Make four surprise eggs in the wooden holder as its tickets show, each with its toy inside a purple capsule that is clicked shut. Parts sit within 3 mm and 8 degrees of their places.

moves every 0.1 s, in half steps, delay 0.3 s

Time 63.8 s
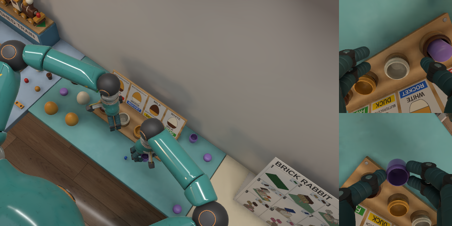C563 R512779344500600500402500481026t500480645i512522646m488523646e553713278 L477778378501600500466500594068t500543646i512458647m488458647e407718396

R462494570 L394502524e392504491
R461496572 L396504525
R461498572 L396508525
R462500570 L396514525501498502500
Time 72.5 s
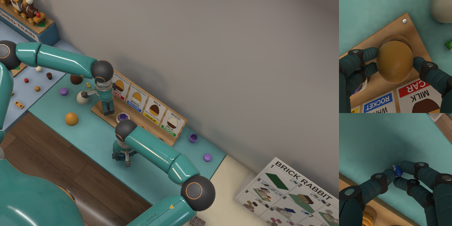C563 R495792348500600500402500481000t500492646i512514647m488504645e545715296 L473788395500600500465500594046t500532646i512469647m488469647e398725400

R493468562e466492536 L459446492i500496500
R492472565e464494537 L431462493m500498500
R492474565e463500539 L411486501
R493478567e461504540 L403506514
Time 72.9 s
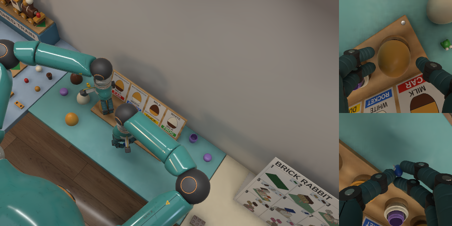C563 R494784357500600500402500481000t500492646i512514647m488504645e541714300 L471783394500600500465500594057t500538646i512464647m488464647e396723399

R493482567 L405514526
R494490564 L410520540
R492496560 L418524549
R496504546 L427528557e438512482
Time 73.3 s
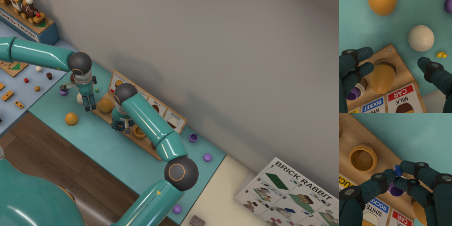C563 R492777373500600500402500481000t500492646i512514647m488504645e531714311 L451779396501600501465500594060t500539646i512462647m488462647e373722397

R498508529 L436530558
R500506513 L455524544
L472518527
R500500500 L487510511
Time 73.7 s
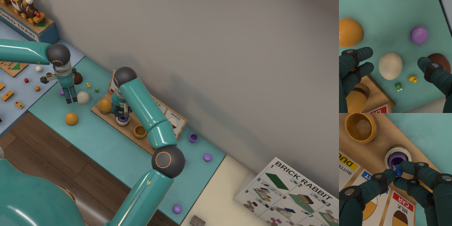C563 R491777384500600499402500481000t500492646i512514647m488504645e524717318 L434784407500600500465500594060t500539646i512462647m488462647e359725394

L497504503
hold
hold
R499514496 L500514500t500496500i500504500m500504500
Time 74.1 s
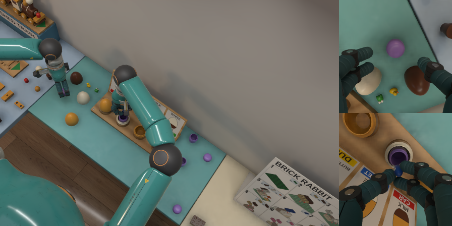C563 R491777385500600500402500481000t500492646i512514647m488504645e524717318 L429787412500600500465500594060t500539646i512462647m488462647e356726393

R498528494 L498528501t500495500i500505500m500505500
R499532496 L498534501t500495500i500505500m500505500
R500524500e501504502 L500530500t500495500i500505500m500505500
R500516500 L499526498t500495500i500505500m500505500
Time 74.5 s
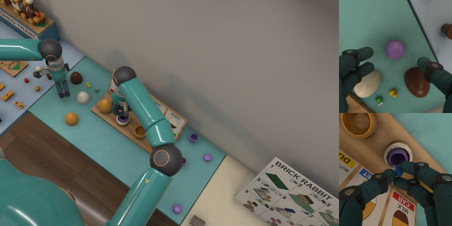C563 R491779385500600500402500481000t500492646i512514647m488504645e524718318 L429789412500600500465500594057t500537646i512464647m488464647e356727393

R498508501 L499520498t500495500i500505500m500505500
R500504500 L500516500t500494500i500505500m500505500
L500510500t500494500i500505500m500505500
L500504500t500494500i500505500m500505500
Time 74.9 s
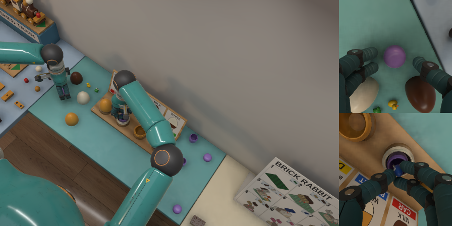C563 R490784385500600500402500481000t500492646i512514647m488504645e525720318 L428796412500600500465500594044t500531646i512470647m488470647e356729394

Lt500494500i500505500m500505500
Lt500494500i500505500m500505500
Lt500494500i500505500m500505500
Lt500499500i500501500m500502500
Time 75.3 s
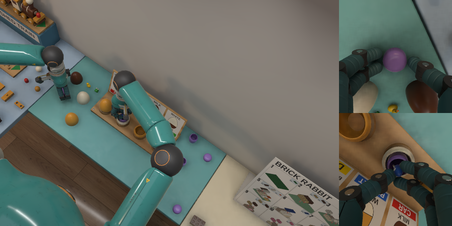C563 R491784385500600500402500481000t500492646i512514647m488504645e525720318 L428797412500600500465500594031t500524646i512476647m488476647e357729394

Lt500496498i500503499m500503499
Lt500493497i500504498m500504498
hold
Rt500503499i500494498 Li500505499m500505499
R498502501t500501500i500498499
Rt500499500i500501500m500501500
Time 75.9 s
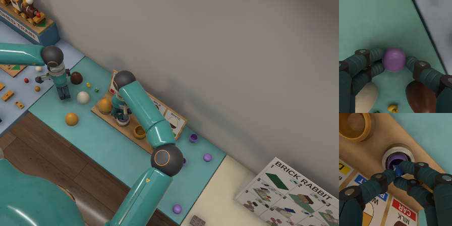C563 R491784385500600500402500481000t500492646i512514647m488504645e525720318 L429797412500600500465500594026t500521645i512478646m488478647e357729394

Rt500498500i500502500m500503500
Rt500497499i500503500m500504500
Rt500496500i500504500m500505501
Rt500491500i500507500m500510501
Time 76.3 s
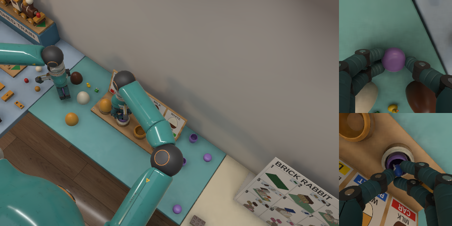C563 R490784385500600500402500481002t500491646i512515647m488504645e525720318 L429797412500600500465500594026t500521645i512478647m488478647e357729394

Rm500510501
hold
Ri500500499
Ri500496499
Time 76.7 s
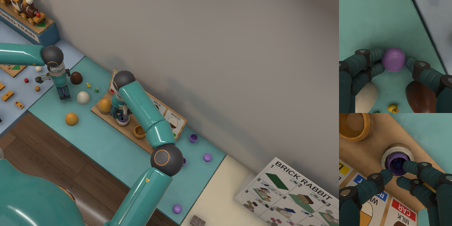C563 R490784385500600500402500481015t500484646i512520647m488512646e525720318 L429797412500600500465500594026t500521645i512478647m488478647e357729394

hold
Ri500497500m500501500
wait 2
R500488500t500492499i500508500m500509500 L500488500t500491498i500507498m500507498
R505476496t500484499i500516500m500516500 L505474496m500508498
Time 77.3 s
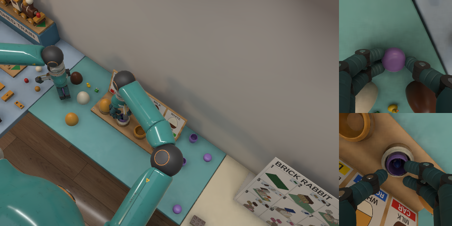C563 R490784385500600500402500481021t500481646i512519646m488518646e525720318 L429797412500600500465500594026t500521645i512478647m488478647e357729394

R525466482t500485500 L518458480t500491497i500508498
R548466467 L537450461500502500500
R566476454m500504500e552480449 L555452448
R575490449t500499500e558486442 L567458443498504501500i500507498e555474512
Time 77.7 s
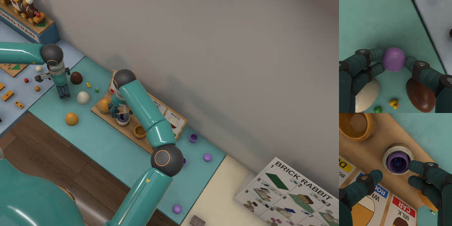C563 R491781384500600500402500481040t500471645i512528647m488528647e525719318 L429794411500600500465500594025t500520646i512478647m488478647e357728394

R580498445e560494437 L575464443498504501500
R580502445e557500436 L579468448500504500500
R580502445e553504436 L583470452500504500500
R580506445e549508435 L586472456500504500500
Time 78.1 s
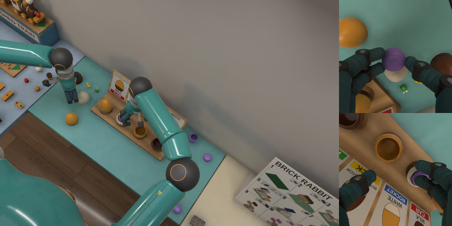C563 R508777372500600500402500481053t500465646i512534646m488534646e539715304 L443783399500600500467500594025t500520646i512478647m488479647e369723397

R580508445e542506435 L588476461500504500500
R578508446e538506435 L592480466499504498500
R578510446e535510434 L594484472499506498500
R577512448e531514435 L594492478
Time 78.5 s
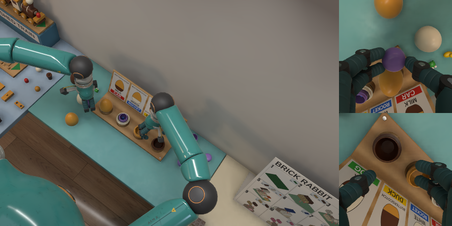C563 R525778360500600500402500481053t500465646i512534646m488534646e549716289 L461777389499600500470499595025t500520646i512478647m488479647e388719398

R575516449e527514439 L593504485500504500500
R570518453e522514445 L585514492
R553516464e515510458 L558524496
R530512478 L529526498501502497500
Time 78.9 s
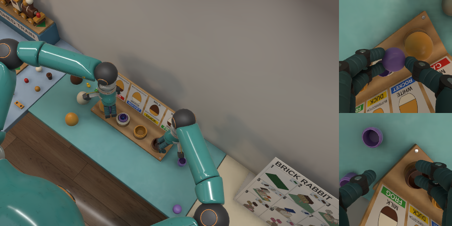C563 R542780349500600500402500481053t500465646i512534646m488534646e556719275 L481775383500600500473500596025t500520646i512478647m488479647e408718395

R514506491 L511516500
L503504501
L500500500500500500500
hold
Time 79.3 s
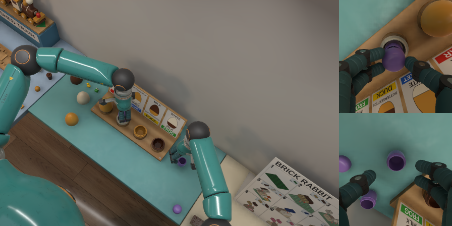C563 R549783343500600500402500481053t500465646i512534646m488534646e558720269 L490779383500600500474500597025t500520646i512478647m488479647e416720394

R500504500t500504500i500496500m500496500 L500502500
R497526499t500505500i500495500m500495500 L500512500
R497548497t500505500i500495500 L502524499
R499548496t500505500i500495500m500495500 L502526499
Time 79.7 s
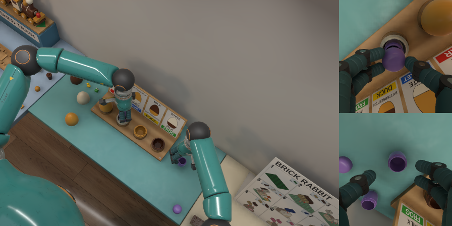C563 R550783343500600500402500481052t500465646i512534646m488533646e558721269 L490779383500600500474500597025t500520646i512478647m488479647e416720394

R499532498t500505500i500495500m500495500 L500520500
R500516500t500505500i500495500m500495500 L499512498
Rt500505500i500495500m500495500 L499508498
Rt500505500i500495500m500495500 L500504500
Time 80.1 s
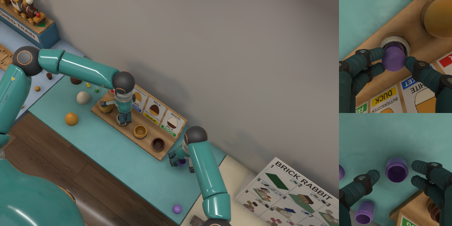C563 R549792343500600500402500481039t500472646i512528647m488527647e559724269 L490784383500600500474500597025t500520646i512478647m488479647e417723394

Rt500505500i500495500m500495500
Rt500505500i500495500m500495500
Rt500501500i500499500m500499500
Rt500504498i500498499m500497499
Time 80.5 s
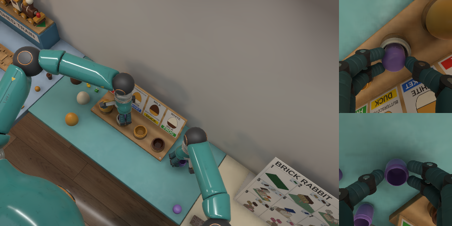C563 R549793343500600500402500481029t500477646i512523647m488523647e560724269 L490785383500600500474500597025t500520645i512478647m488479647e417723394

Rt500508497i500495498m500495498
Rt500510497i500494498m500493498 L500504500t500489496i500509497m500509497
Ri500494498 L500510500t500482493i500515495m500515495
Ri500494498m500493498 L500518500t500477490i500519493m500519493
L500522500
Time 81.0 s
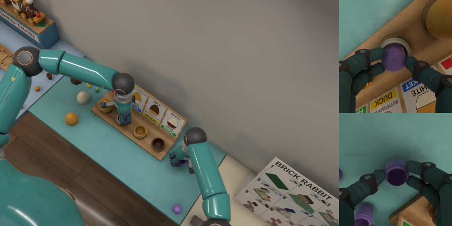C563 R549793343500600500402500481026t500478645i512521646m488522647e560724269 L490785383500600500474500597025t500520645i512478647m488479647e417723394

L498524501t500477490i500518494
L498524501
L498522501
L500510500
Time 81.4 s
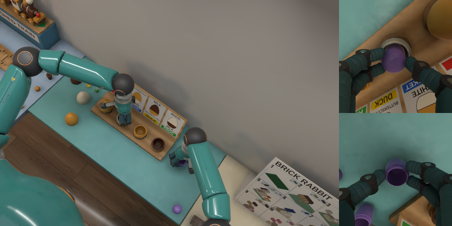C563 R549793343500600500402500481026t500479645i512521646m488522647e559724269 L490786382501600500474500597023t500520645i512479646m488480646e416723395

L500500500
L500500500
hold
L500502500
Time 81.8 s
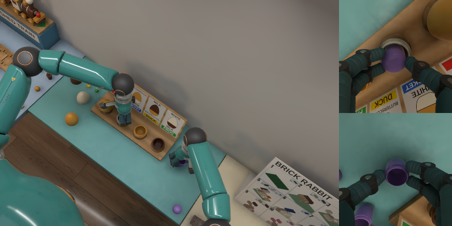C563 R549793343500600500402500481026t500479645i512521646m488522647e560724269 L490786383500600500474500597023t500520645i512479646m488480646e417723395

hold
R500498500 Lt500482493i500514496m500513496
R500492500 L500502500t500494498i500505499m500505499
R498484501 L500500500t500501500i500499500m500499500
R493468505 Lt500502500i500498500m500498500
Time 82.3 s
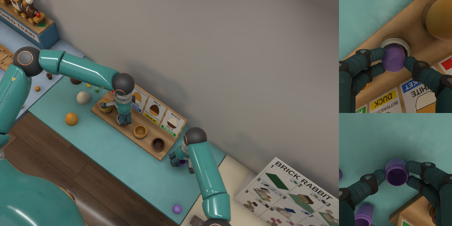C563 R549793343500600500402500481026t500479645i512521646m488522647e559724269 L490785383500600500474500597023t500520645i512479646m488480646e417723394

R486456509 L500496500t500503500i500497500m500497500
R475454518e487476517 L500486500t500504500i500496500m500496500
R463462526 L497472503t500508500i500493500m500493500
R456468531 L482456520t500506500i500496500m500495500
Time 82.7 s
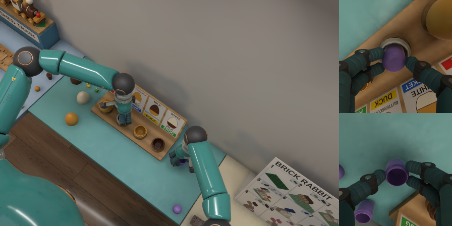C563 R549789343500600500402500481026t500479645i512521646m488522647e559723269 L490785383500600500474500597028t500522645i512477647m488477647e417723394

R452474533 L463446539t500504500
R449478534 L447452558
R449484534 L436464568
R450492533e477484541 L431478572
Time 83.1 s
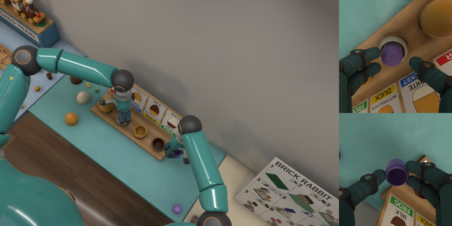C563 R540780349500600500402500481026t500479645i512521646m488522647e555718277 L488778385500600500475500597041t500529645i512471647m488471647e412720395

R453500530 L429490573
R465506521 L429510573
R480510514 L434530569
L448554555
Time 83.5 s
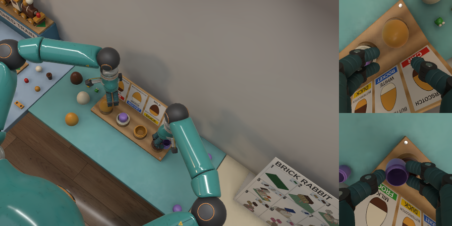C563 R529777356500600500402500481026t500479645i512521646m488522647e551716286 L474771400501600500475500597042t500530645i512471647m488471647e398720398

L463570537e469522507
L480564520
R500502500 L492542507
L498522501
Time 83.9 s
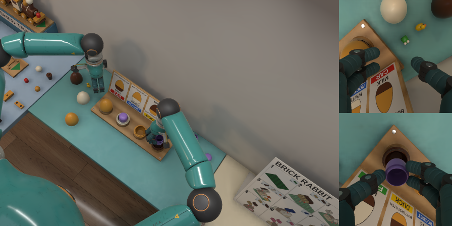C563 R525778359500600500402500481026t500479645i512521646m488522647e550716288 L462777412501600500474500597042t500530645i512471647m488471647e389724400

R500500500 L500506500
hold
hold
R500520500t500507498i500495499 L500510500t500495500i500505500m500505500
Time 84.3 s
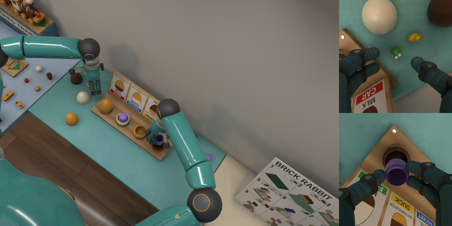C563 R526778359500600500402500481026t500479645i512521646m488522647e550716288 L460787415500600500474500597042t500530645i512471647m488471647e386727401

R502538499 L501522502
R502542499t500506498i500496499m500494498 L501530502t500495500i500505500m500505500
R500530500 L501528502t500495500i500505500m500505500
R499520498 L499526503t500495500i500505500m500505500
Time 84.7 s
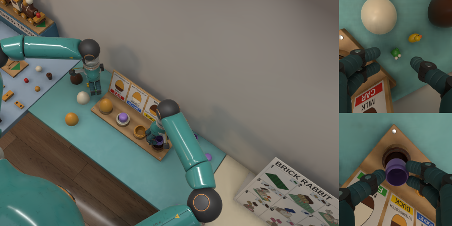C563 R526782359500600500402500481026t500478646i512521646m488522647e551718288 L460789415500600500474500597035t500526645i512474647m488474647e387728401

R500512500 L498524501t500495500i500505500m500505500
R500506500t500506498m500495498 L500520500t500495500i500505500m500505500
L500514500t500495500i500505500m500505500
L500510500t500495500i500505500m500505500
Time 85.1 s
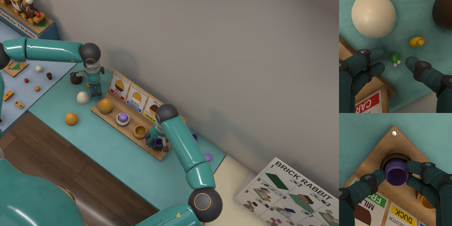C563 R526787359500600500402500481026t500478646i512521646m488522646e552720289 L460795416500600500474500597024t500521645i512480647m488479647e387730402

Rm500495499 Lt500495500i500505500m500505500
Lt500495500i500505500m500505500
Lt500495500i500505500m500505500
Lt500500499i500505500m500501500
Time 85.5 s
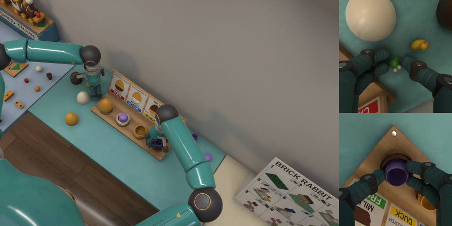C563 R526787359500600500402500481027t500478645i512521646m488522646e552720289 L460797416500600500474500597013t500515645i512485647m488485647e387731402

Lt500501500i500505500
Li500506500
Lt500498499i500501499m500503499
Lt500495498i500502498m500505498
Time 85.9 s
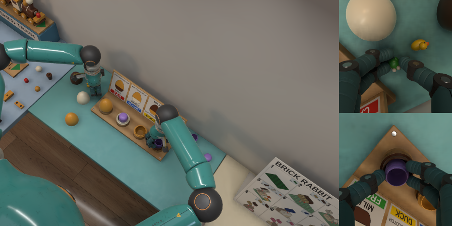C563 R526787359500600500402500481027t500478645i512521646m488522646e552720289 L460797416500600500474500597008t500514646i512491647m488486647e387731402

Lt500494498i500502498m500506498
Rt500504499i500497499m500496499 L500498500
Rt500501500i500499500m500499500 L500488500i500501500
R500498500t500499500i500501500m500501500 L502472499m500506498
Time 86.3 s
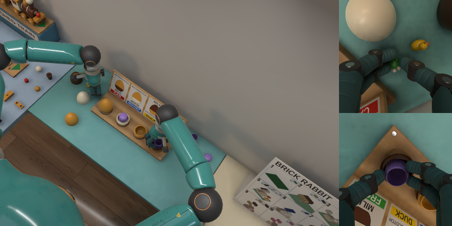C563 R526787359500600500402500481027t500478645i512521646m488522646e552720289 L460797416500600500474500597005t500513645i512494645m488487647e387731402

Rt500498500i500502500m500502500 L507448495
R501496502t500497500i500504500m500504500 L515428488
R500490500t500496500i500505500m500505500 L533420473
R502480499t500489500i500510500m500510500 L549428459
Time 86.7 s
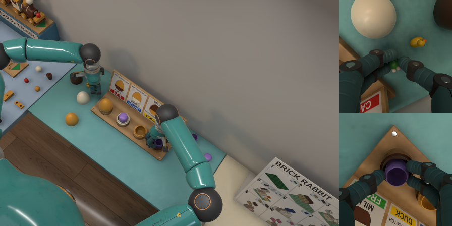C563 R526787359500600500402500481029t500477646i512522647m488523646e552720289 L460793416500600500474500597004t500512645i512495645m488487647e387730401

R516470498i500509500 L562440447e555466486
R532466495 L565452440
R552476490e508492476 L570462436
R564490489e511498472 L574472434
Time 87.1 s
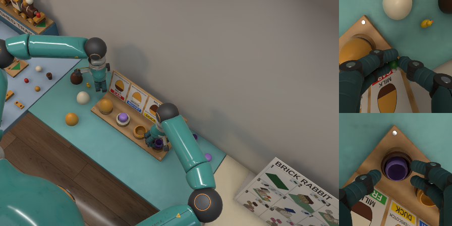C563 R527783359500600500402500481047t500468646i512531647m488531647e551719288 L469776407500600500474500597004t500512645i512495645m488487647e395722399

R571498489e513506476 L576480434
R571504489e513510478 L576486434
R570506487 L575492432
R570508487 L577496431
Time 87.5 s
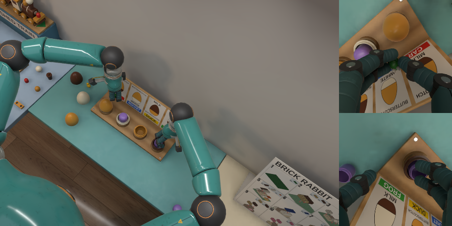C563 R540780356500600500402500481052t500465646i512534647m488534646e554719283 L485769393500600500474500597004t500512645i512495645m488487647e410718394

R570510487 L577506431
R570512487 L575512432
R571512489 L573516433
R568514488e506510493 L572520435
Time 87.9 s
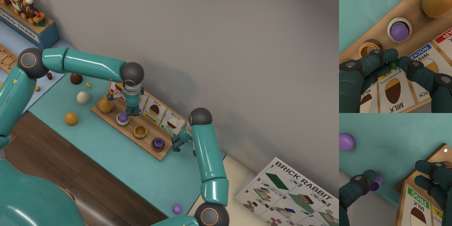C563 R553781354500600500402500481052t500465646i512534647m488534646e556721279 L499768380500600500474500597004t500512645i512495645m488487647e423717389

R564518489e504508494 L571528438
R558520489 L564530442
R544518492 L546524457
R526512497 L529518474
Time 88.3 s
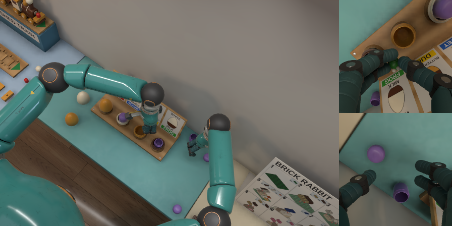C563 R569784351500600500402500481052t500465646i512534647m488534646e558724277 L516773364500600500474500597004t500512645i512495645m488487647e443720376

R510506498 L513508489
hold
L500500500
hold
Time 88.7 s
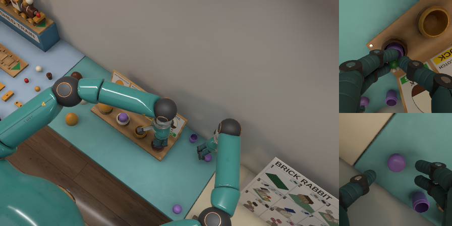C563 R576787349500600500402500481052t500465646i512534647m488534646e559726277 L523777357500600500474500597004t500512645i512495645m488487647e450723370

R500504500t500505500i500496500m500496500 L501502502
R499526503i500495500m500495500 L501514502
R497548503t500506500i500495500m500495500 L501528502
R499548503500498500500t500506500i500495500m500495500 L501532502
R500534500t500506500i500495500m500495500 L500524500
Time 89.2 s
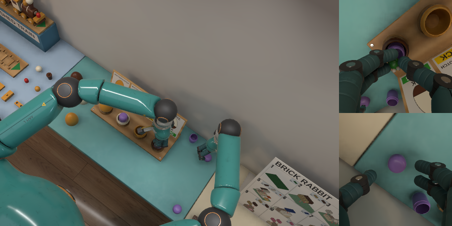C563 R576789349500600500402500481047t500468646i512531647m488531647e559727277 L524778357500600500474500597004t500512645i512495645m488487647e450723370

R500518500t500506500i500495500m500495500 L500514500
Rt500506500i500495500m500495500 L498508501
Rt500506500i500495500m500495500
Rt500506500i500495500m500495500 L500502500
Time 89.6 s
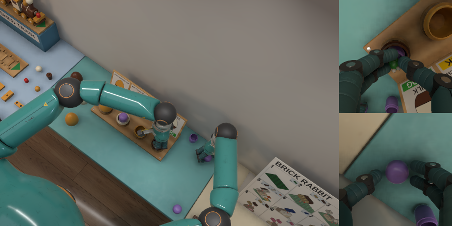C563 R576797350500600500402500480034t500475646i512526647m488526647e560731277 L524783357500600500475500597004t500512645i512495645m488487647e450726371

Rt500501500i500498500m500499500
R500502500t500504498i500498499m500498499
Rt500507497i500496498m500496498
hold
Ri500495499m500495499
Lm500507498
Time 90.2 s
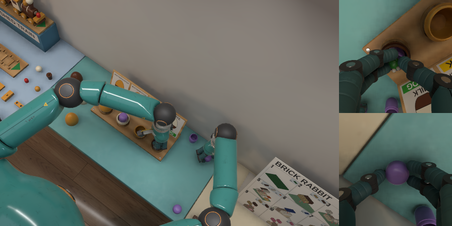C563 R576797350500600500402500480028t500478646i512523647m488523647e560731277 L524784357500600500474500597004t500512645i512495645m488487647e450726371

Lt500497499m500505498
Lt500499500m500502500
R500500500 L499500498t500501500i500499500m500499500
Lt500502500i500497500m500498500
Lt500503500i500496500m500496500
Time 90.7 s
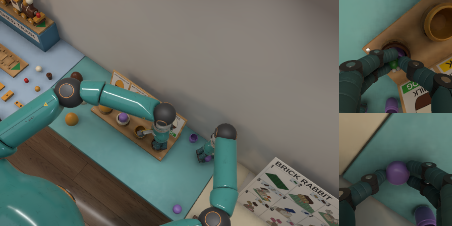C563 R576797350500600500402500480026t500480645i512522646m488523646e560731277 L524784357500600500474500597004t500512645i512495645m488487647e450726371

Lt500504500i500495500m500495500
Lt500504500i500490501m500496500
Lt500503500i500491501m500499500
Lt500502500i500493501
